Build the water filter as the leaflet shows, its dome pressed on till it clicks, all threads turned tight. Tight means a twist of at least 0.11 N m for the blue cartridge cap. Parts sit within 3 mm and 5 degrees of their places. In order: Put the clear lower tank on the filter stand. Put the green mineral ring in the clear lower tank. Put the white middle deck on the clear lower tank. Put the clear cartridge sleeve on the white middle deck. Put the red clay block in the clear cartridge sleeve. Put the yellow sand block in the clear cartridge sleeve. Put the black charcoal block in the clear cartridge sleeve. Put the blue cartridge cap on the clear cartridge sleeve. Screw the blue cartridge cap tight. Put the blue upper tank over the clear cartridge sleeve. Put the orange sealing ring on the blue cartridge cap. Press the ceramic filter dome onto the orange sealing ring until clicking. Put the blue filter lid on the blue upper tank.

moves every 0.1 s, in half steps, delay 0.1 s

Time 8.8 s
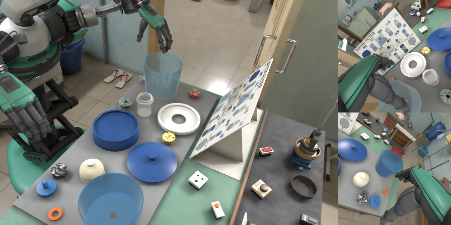C542 R422633376500600501585500447096t515488623i521606624m504606625r487607622l472604602e333635381 L494627481499600499415500553096t515512623i521394624m504394625r487393622l472396602e468623567

hold
R498492501 L498490501e503502496
R496474502499500498500e504488503 L496474502499500498500e504504487
R495456503e507476505 L495456503e504496478
R495448503e508464507 L495446503499500498500e501486475
R496448502e506460508 L496448502e497482477
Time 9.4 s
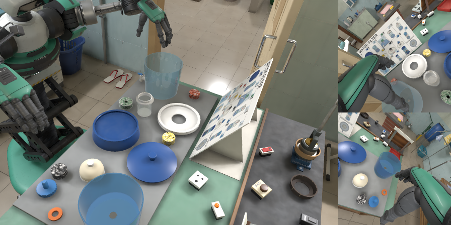C542 R421626377501600500585499447096t515488623i521606624m504606625r487607622l472604602e334632381 L494619481500600499416501554096t515512623i521394624m504394625r487393622l472396602e468623564

R501458502e502458508 L500458500e494478480
R504462498e497458508 L501460497e494474483
R502468499e499464507 L502468499e493480486
R502470499e499464507 L502470499e492482484
R504476498e493462508 L504476498e491484487
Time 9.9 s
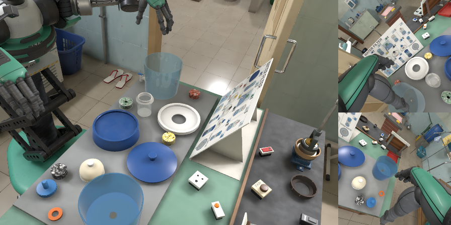C542 R421615377500600500585500447096t515488623i521606624m504606625r487607622l472604602e335621384 L494608481500600499416501554096t515512623i521394624m504394625r487393622l472396602e467617559

R502492499501500502500 L503492496501500502500e495502482
R502502499 Le500512482
L504506498
hold
hold
